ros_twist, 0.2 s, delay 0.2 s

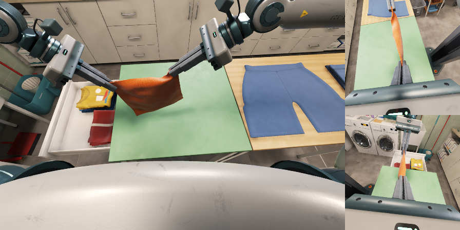R 438 -3 1147, -5 77 -64, 100 7 0, 3. L 417 211 1096, 2 -56 -83, -100 -4 1, 3. Base. Head 0 63. Camera 118 1 1468, 45 0 -89, 0 -100 0

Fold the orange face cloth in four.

right_twist: {linear: {x: -0.010, y: 0.029, z: -0.032}, angular: {x: 0.15, y: 0.00, z: 0.01}}
right_gripper: {position: 0.003}
left_twist: {linear: {x: -0.004, y: 0.038, z: 0.017}, angular: {x: 0.23, y: 0.00, z: 0.03}}
left_gripper: {position: 0.003}
cmd_vel: {linear: {x: 0.000, y: 0.000}, angular: {z: 0.00}}
head: {pan: 0.00, tilt: 0.00}
